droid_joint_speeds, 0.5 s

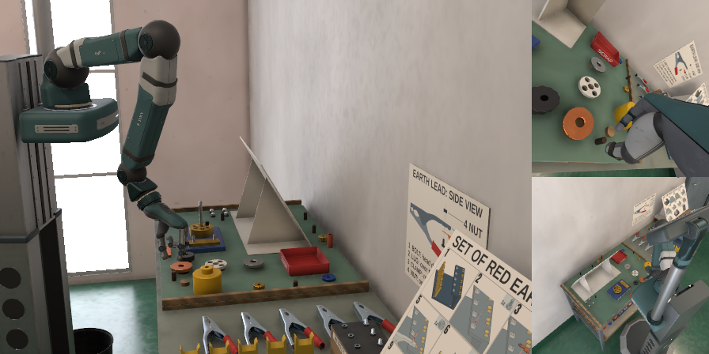R joints 30 71 134 -65 -18, 350 -165 80, -4 -19 -98, 96 -28 2, 12, tips 15 28 124, 15 66 125, 6 44 74. Torso joints 863. Base. Camera 670 -1696 685, -5 97 -25, 100 5 -1

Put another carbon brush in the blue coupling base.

[0.01, 0.06, -0.04, -0.05, 0.00, 0.88, 0.000, 0.000, 0.000, 0.000, 0.000, 0.000, 0.000, 0.000, 0.000, -0.001, 0.000, 0.000, 0.000]
